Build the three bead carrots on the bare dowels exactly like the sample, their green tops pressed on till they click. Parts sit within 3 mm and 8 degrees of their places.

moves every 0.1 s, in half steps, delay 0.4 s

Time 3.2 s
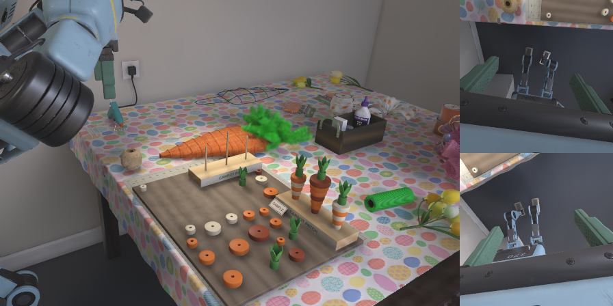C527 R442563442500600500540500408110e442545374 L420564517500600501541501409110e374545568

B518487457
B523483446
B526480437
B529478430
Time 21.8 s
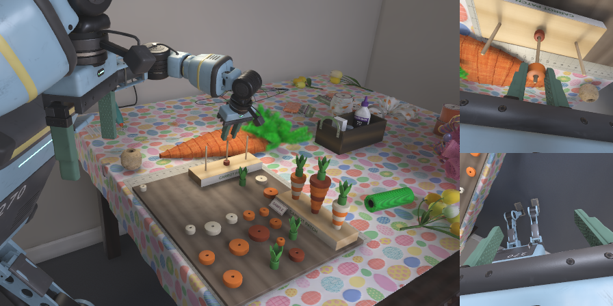C527 R457563370500600500487500401110e422545313 L506640548479593531417500444027e447581560

L502518499502500499510
hold
hold
hold
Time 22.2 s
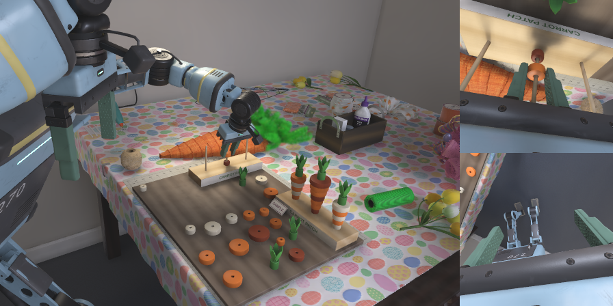C527 R457563370499600500487500401110e422544313 L506656548478593531417499444027e448585559

hold
hold
L502482486497500499500
L509466465497496499510
L517464435493484494500
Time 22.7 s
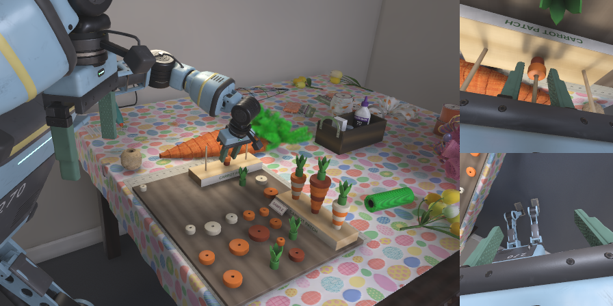C527 R457563370500600500487500401110e422544313 L506657548479592532417500444037e449585559

L524472408487472491500
L526484398486466489500e534490467
L527494395488466488500
L527498394487466486500
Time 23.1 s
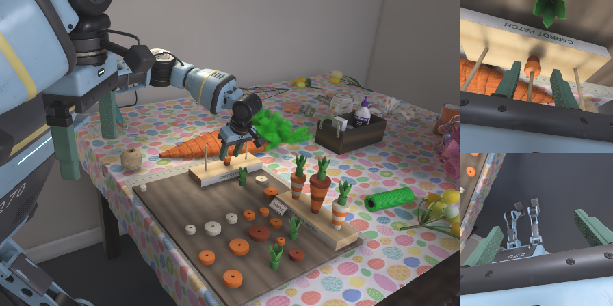C527 R457563370500600500487500401110e422544313 L508651540479594528421500439047e451583557

L525506394487466486500
L527510395489466485500
L526518396491468484500e532504459
L526526398493468484500
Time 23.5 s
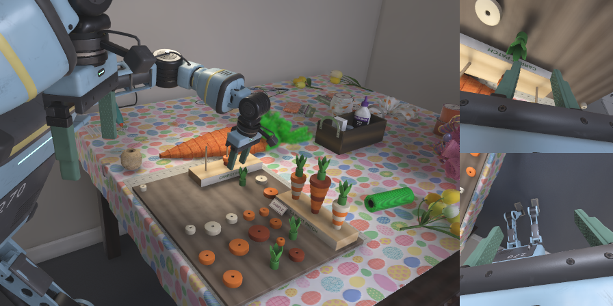C527 R457563370500600500487500401110e422544313 L514649517483598513439500421047e458582550

L524532408493468484500
L518538433494476487500
L511538460496486491500
L505524482498492495500
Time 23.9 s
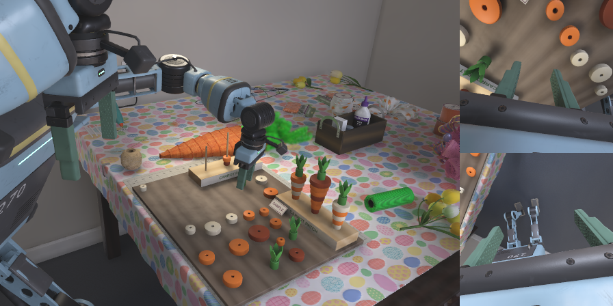C527 R457563370499600500487500401110e422545313 L520653495493600503460500408047e464584541

hold
hold
hold
hold
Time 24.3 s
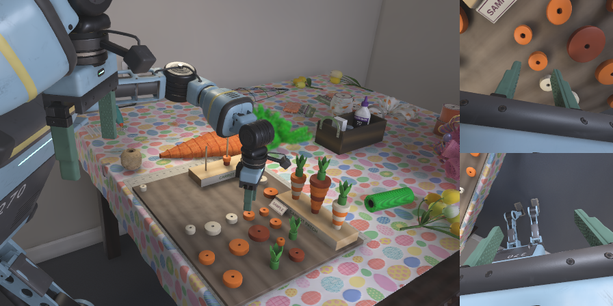C527 R457563370500600500487500401110e422544313 L522660484500600500473500404047e467588536

L500518500
L500534500
L500538500
L502530499
L500522500
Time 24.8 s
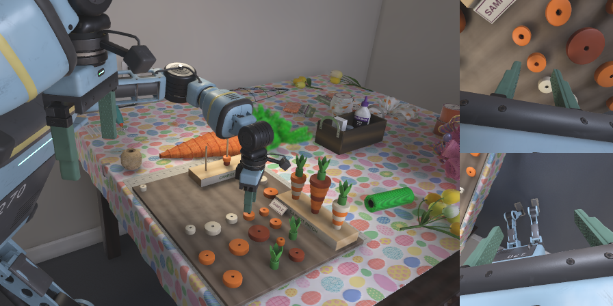C527 R457563370500600500487500401110e422544313 L522662484500600500473500404047e467589536

L500512500e501498497
hold
hold
L500500500501500502500
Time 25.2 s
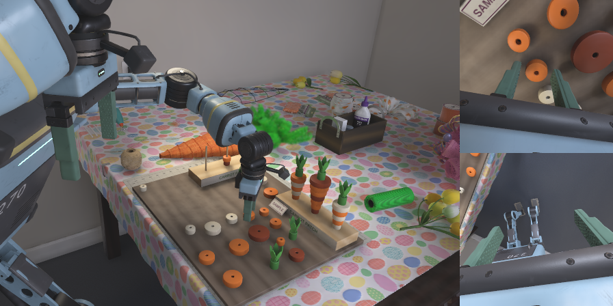C527 R457563370500600500487500401110e422545313 L522669484500600500473500404047e468592535

L501500502501500502476
hold
hold
hold
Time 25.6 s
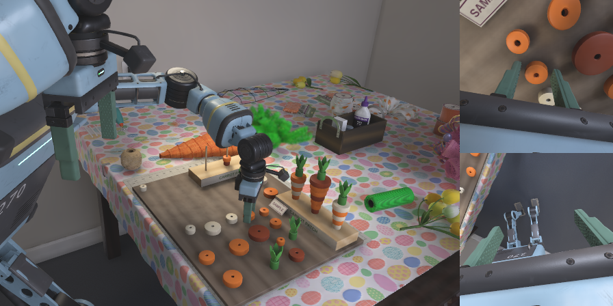C527 R457563370500600500487500401110e422544313 L522669484500600500473500404047e468591535

L498490505
L498474514
L499458531
L496446554
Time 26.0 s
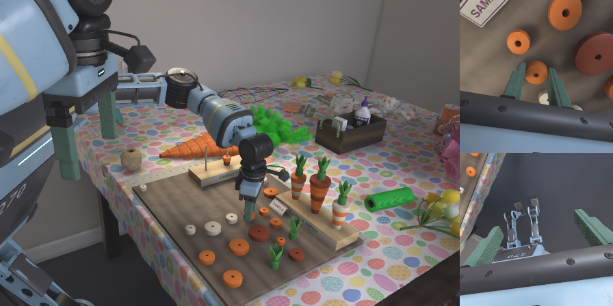C527 R457563370500600500487500401110e422544313 L523669484499600500473500404032e468592535

L494438573
L491440581
L492444585e458474552
L491446587e458474548
